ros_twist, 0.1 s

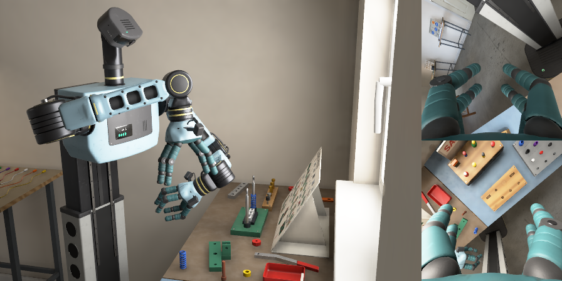R 513 -199 1192, 16 -6 -98, -34 -94 0, 112, tips 19 -66 131, 19 66 131, -19 66 131, -19 -66 131. L 256 -15 968, -70 -46 -55, 18 62 -76, 32, tips 18 24 131, 19 -24 131, -19 -24 131, -19 23 131. Base. Camera 1229 -1064 1581, -58 77 -26, 81 59 -2

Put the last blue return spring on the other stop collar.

right_twist: {linear: {x: 0.000, y: 0.000, z: 0.000}, angular: {x: 0.00, y: 0.00, z: 0.00}}
right_gripper: {position: 0.112}
right_thumb: {thumb_x: 0.000, thumb_y: 0.000, thumb_z: 0.000}
right_index: {index_x: 0.000, index_y: 0.000, index_z: 0.000}
right_middle: {middle_x: 0.000, middle_y: 0.000, middle_z: 0.000}
right_ring: {ring_x: 0.000, ring_y: 0.000, ring_z: 0.000}
left_twist: {linear: {x: -0.020, y: -0.064, z: -0.061}, angular: {x: 0.83, y: -0.21, z: -0.36}}
left_gripper: {position: 0.032}
left_thumb: {thumb_x: 0.000, thumb_y: 0.000, thumb_z: 0.000}
left_index: {index_x: 0.000, index_y: 0.000, index_z: 0.000}
left_middle: {middle_x: 0.000, middle_y: 0.000, middle_z: 0.000}
left_ring: {ring_x: 0.000, ring_y: 0.000, ring_z: 0.000}
cmd_vel: {linear: {x: 0.000, y: 0.000}, angular: {z: 0.00}}
